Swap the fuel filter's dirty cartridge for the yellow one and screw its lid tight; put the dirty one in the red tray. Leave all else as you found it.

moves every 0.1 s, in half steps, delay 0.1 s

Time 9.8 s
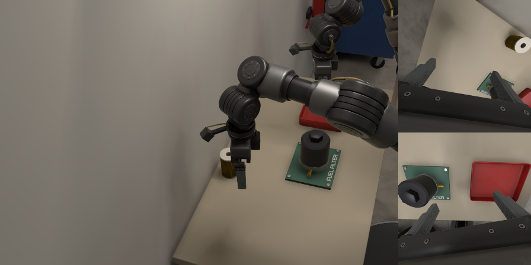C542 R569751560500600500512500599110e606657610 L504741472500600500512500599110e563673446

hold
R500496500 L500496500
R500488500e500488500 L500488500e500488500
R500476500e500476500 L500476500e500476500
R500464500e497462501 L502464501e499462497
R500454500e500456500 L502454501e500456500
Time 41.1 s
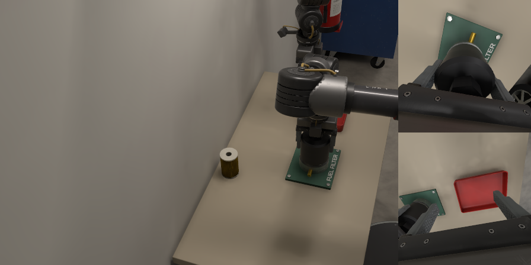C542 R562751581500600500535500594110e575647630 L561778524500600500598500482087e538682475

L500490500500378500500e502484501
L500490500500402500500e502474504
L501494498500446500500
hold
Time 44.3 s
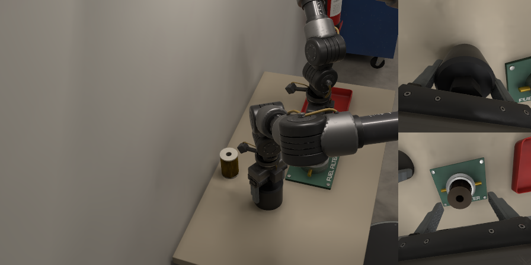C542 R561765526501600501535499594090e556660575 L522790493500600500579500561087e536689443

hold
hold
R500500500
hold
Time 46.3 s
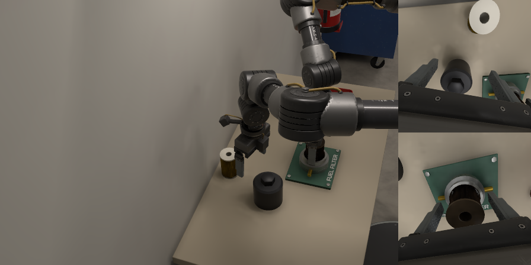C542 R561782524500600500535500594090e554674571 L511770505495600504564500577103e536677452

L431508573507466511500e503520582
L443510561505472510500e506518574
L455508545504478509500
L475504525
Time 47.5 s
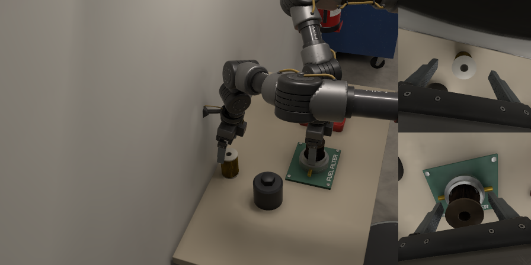C542 R561782524500600500535500594090e554674571 L494771523484599506538500593103e537683471

R500500500500500500460
R500500500500500500460
R500500500500500500490
R500500500500500500490
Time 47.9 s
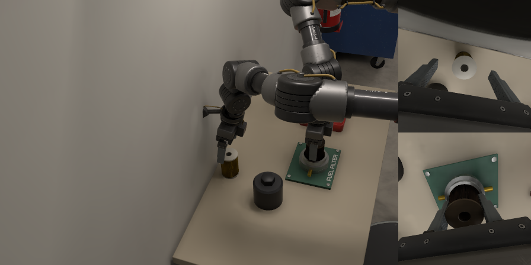C542 R561782524500600500535500594055e554674571 L493772523484598506538500593103e537683471

R502488501500500500490 L500512500
R502468501 L499532502
R500442500 L501554503
R500422500 L502566501
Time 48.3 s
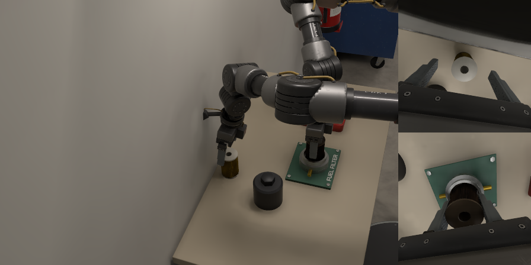C542 R561778524500600500535500594055e554672571 L493775523484599506538500593103e537685471

R500416500 L501566498
R500424500 L500552500
R501446498 L500534500
R500472500
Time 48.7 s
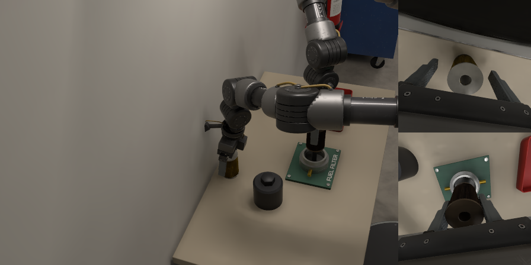C542 R561764524500600500535500594055e556660574 L493786523484599506538500593103e538693473

L500504500
hold
hold
L500500500500500500460
L500500500500500500460
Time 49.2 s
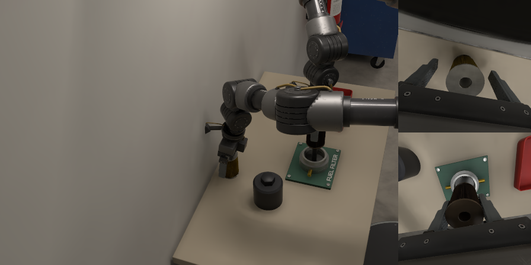C542 R561762524500600500535500594055e557658575 L493788523484599506538500593103e538695473

L500500500500500500460
L500500500500500500460
L500498500500500500460
L502498501500500500460
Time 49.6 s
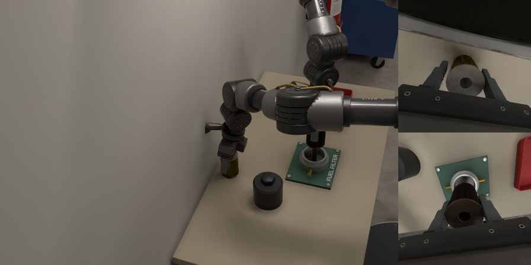C542 R561762524500600500535500594055e557658575 L493788523484599506538500593066e538695474

L502498501500500500490
L500500500500500500490
R503498514 L500486500500500500490
R509498539500502500500 L500464500
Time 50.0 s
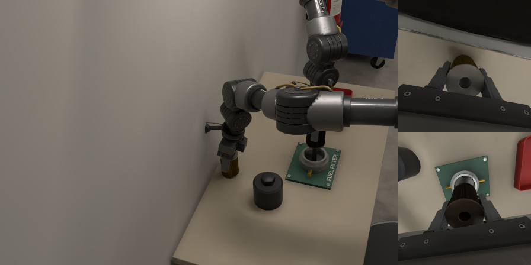C542 R561762524500600500535500594055e557658575 L493788523484599506538500593055e538695474

R515498571500504500500 L504442500500502500500e496456488
R522500596e503488582 L513436501500508500500e496446483
R525502615500504500500e507488599 L536438503500516500500
R528504621500504500500e512494606 L562436503500522500500
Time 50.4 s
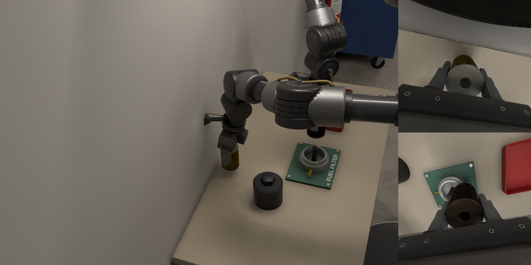C542 R564762538500600500537500593055e557657585 L495778523484598507541500591055e537688471

R526508620500504500500e516502611 L583438502500526500500
R527514618501504498500e520510611 L597444499500528500500
R526522617501504498500e524520609 L605452502499528497500
R527532616501504498500e527532609 L608460504499528497500
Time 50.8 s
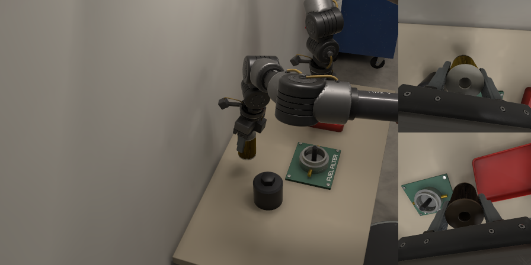C542 R568763557500600499539501592055e560657606 L508768524484598509553500585055e537678463

R523546599500504500500 L608466504499528497500
R517560574500504500500e514574579 L611472503500528500500
R510566544e504584554 L612478502498528499500
R504566519502502501500e495578527 L613480500499528497500
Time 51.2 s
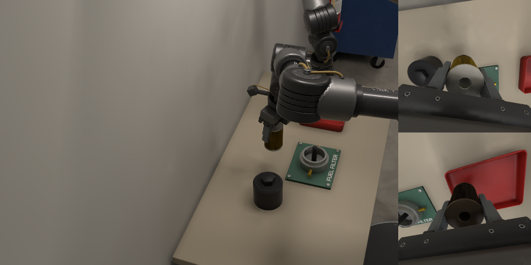C542 R572772577500600499541501591055e564665625 L528761524487598512568500573055e537672459

R500558504e491564504 L612486502499528497500
R498550499e493558500 L612492502501526498500
R499538497e497552505 L600502501500524500500
R501528498e501542510 L576512503498520499500
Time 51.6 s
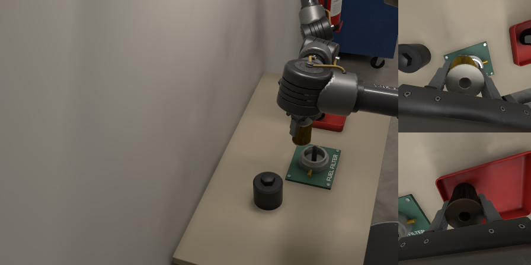C542 R573784579500600500542500591055e563679628 L552758525489598515581500558055e538668462

R500514500e502530508 L546514503498514499500
R500508500e501516503 L522512502
hold
L501500498501500498500
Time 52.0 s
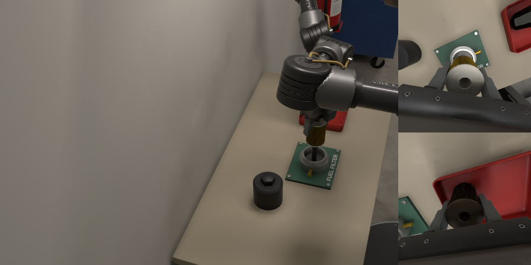C542 R573787579500600500542500591055e563685629 L560760525491599514586501552055e538669466

hold
hold
R500502500500500500535
hold
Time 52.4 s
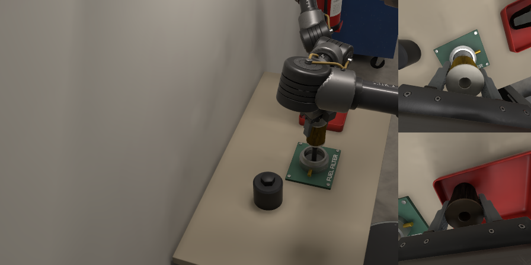C542 R573787579500600500542500591055e563685629 L560760525491598515586500552055e538669466

L500500500
hold
hold
hold
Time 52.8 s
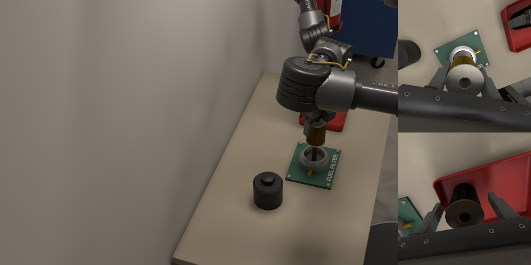C542 R573787579500600500542500591090e563685629 L560760525491599515586500552055e538669466

R500496500 L500502500
R500482500 L500518500
R500460500 L500536500
R500438500 L500542500
R500424500 L500540500
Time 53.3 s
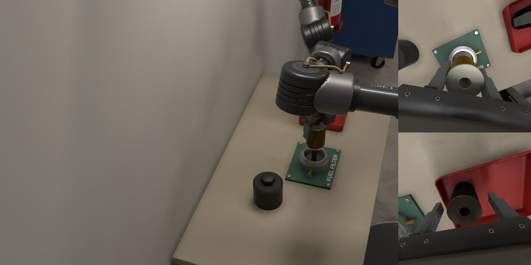C542 R573784579500600500542500591090e563683630 L560763525491599515586500552055e538672466

R494420501 L502544501
R487418501e522422507 L503558499
R480422502e525424509 L501560498
R478424501e527432510 L500556500
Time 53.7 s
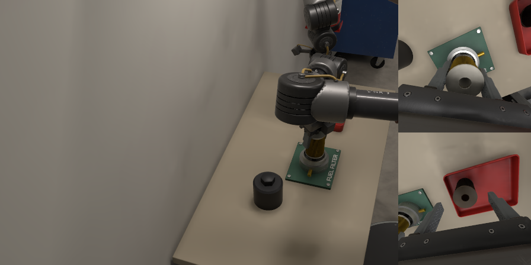C542 R572769579500600500542500591090e567669631 L560772525491599515586500552055e537680467

R483438501e524446510 L498542499
R487454501e518460504 L500530500
R493474500 L501516498
hold
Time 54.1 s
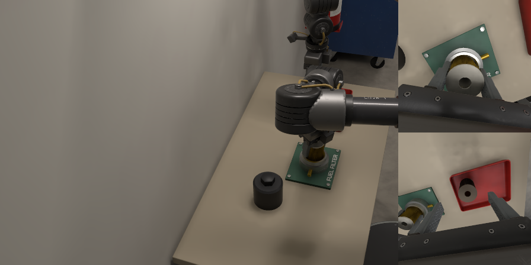C542 R568756580500600500542500591090e571658633 L560782525491599515586500552055e537688468

L500502500
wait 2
L500502500500500500540
L500502500500500500540
L500502500500500500540
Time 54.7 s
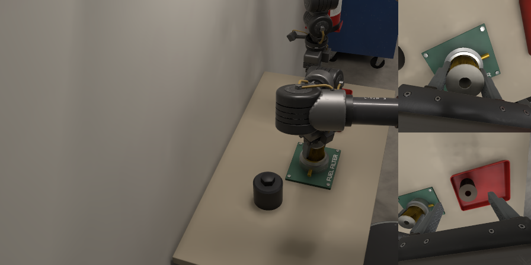C542 R568756579500600500542500591090e572657633 L560782525491598515586500552055e537689468

L500502500500500500540
L500500500500500500540
L500500500500500500527
hold
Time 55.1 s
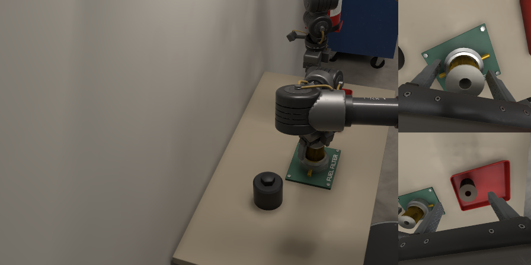C542 R568756579500600500542500591090e572657633 L560782525491599515586500552096e537689468

hold
hold
hold
L500488500
L500470500
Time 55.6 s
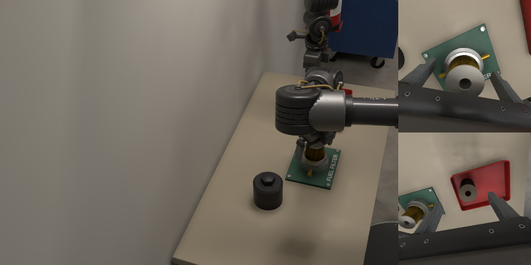C542 R568756579500600500542500591090e572657633 L560782525491599515586500552110e537689468

L500448500e503448502
L501432498
L487422490498498499500
L462424469497498498500
